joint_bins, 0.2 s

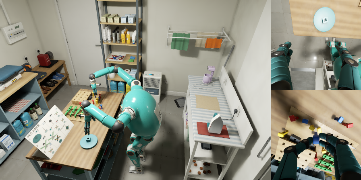R joints 122 63 -90 85 -72 87 106, 560 -198 988, 0 -1 -100, -51 86 -1, 13, tips 0 -15 145, 12 16 146, -12 14 146. L joints 69 126 -24 112 -52 102 -66, 320 420 1130, 0 0 -100, 0 -100 0, 126, tips 0 75 145, 12 -74 147, -12 -74 147. Torso joints 421. Base. Camera -258 1311 2201, 17 -80 -58, -98 -20 -2

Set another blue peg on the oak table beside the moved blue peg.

125 140 130 169 123 120 134 1 128 128 128 128 128 128 128 128 128 128 128 128 128 128 128 128 255 128 128 128 128 128 128 128 128 128 128 128 128 128
